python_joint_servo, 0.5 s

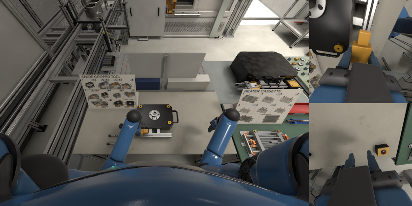R joints 33 -2 109 0 -108 -33, 366 -400 132, 0 0 -100, 0 -100 0, 40. L joints -21 -8 114 0 -106 -69, 364 107 123, 0 1 -100, -100 0 0, 51. Torso joints 845. Base. Head 0 58. Camera 99 -1 906, 53 0 -85, 0 -100 0
right.servo_j([0.569, -0.029, 1.904, -0.005, -1.877, -0.569])
right.gripper.move(0.040)
left.servo_j([-0.369, -0.133, 1.982, -0.005, -1.850, -1.201])
left.gripper.move(0.051)
torso.move(0.845)
base.move(0.000, 0.000, 0.000)
head.move(-0.002, 1.012)

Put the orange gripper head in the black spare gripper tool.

right.servo_j([0.570, -0.030, 1.904, -0.004, -1.876, -0.570])
left.servo_j([-0.420, -0.147, 1.925, 0.001, -1.777, -1.149])
left.gripper.move(0.038)
head.move(0.000, 1.013)
